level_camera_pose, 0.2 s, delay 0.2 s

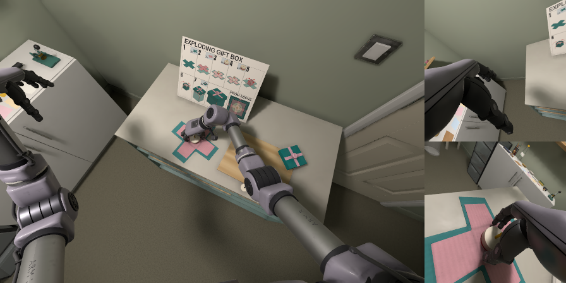R -87 780 333, -1 100 0, -100 -1 -3, 62, tips 15 8 124, 24 85 125, 5 85 125, -11 40 66, -27 38 59. L -493 407 295, 0 100 0, 17 0 -98, 96, tips 15 12 123, 26 -105 124, 5 -106 125, -16 -106 122, -40 -102 103. Base. Head -10 68. Camera 804, 0 93 38, 100 0 0
R478695333499600500400499497062t500500500i500500500m500500500r500500500l500500500 L377602324500600500517500402096t500500500i500500500m500500500r500500500l500500500 B500500500 E500500

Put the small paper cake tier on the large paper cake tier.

R483678328501600503400501498048t501513499i499492499m500491499r500500499l500500499
